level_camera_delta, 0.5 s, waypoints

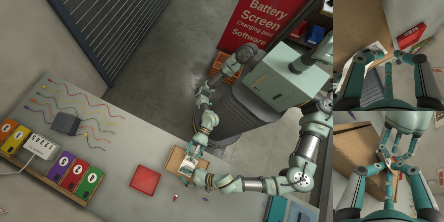R 170 892 22, -45 26 -86, -83 -48 29, 19, tips 0 -17 147, 13 7 147, -16 12 148. L 121 899 -61, -70 71 13, -28 -10 -96, 26, tips 0 23 147, 16 -10 145, -19 -11 147. Base. Camera 1857, 3 95 32, 100 -3 0

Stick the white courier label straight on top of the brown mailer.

R502500500500500500488t500504498i495498498m507493496 L499505500500500501507t500500500i510498503m500500500 B500500500
